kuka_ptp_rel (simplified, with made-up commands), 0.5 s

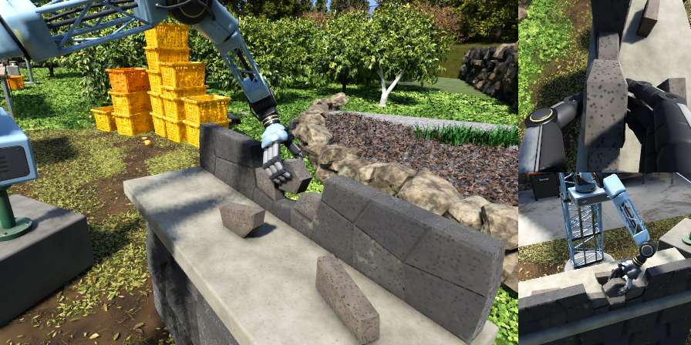R joints 7 66 17 70 120 -68 44, 871 -126 170, -6 -61 -79, -99 11 -1, 52, tips 0 -39 175, 30 37 178, 0 37 178, -30 37 178. Torso joints 613. Camera 104 -784 568, 63 68 -37, 74 -67 3

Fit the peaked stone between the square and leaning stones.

PTP_REL {A1 -0.60, A2 3.07, A3 -0.41, A4 -1.21, A5 -0.93, A6 1.20, A7 1.64}
GRIP(37.1)
